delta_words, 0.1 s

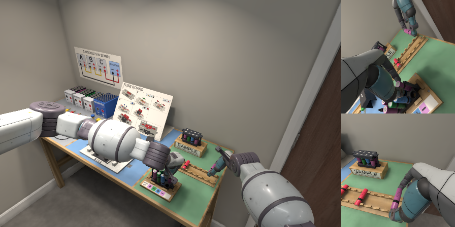R 235 675 646, -44 87 23, 56 7 83, 39, tips 21 16 153, 22 97 154, 9 55 79. L 24 681 611, -17 97 19, -67 3 -74, 6, tips 22 -39 153, 24 -76 155, 9 -56 78. Base. Camera 1622, 2 50 86, 100 -4 0

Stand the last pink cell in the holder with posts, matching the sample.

R left 25 up 12 away 3 tipnear 3 cw 6 tipleft 7 close 15t501512499i502488499m500500500 L down 1 open 2t501502500i500498500m500500500 B500500500
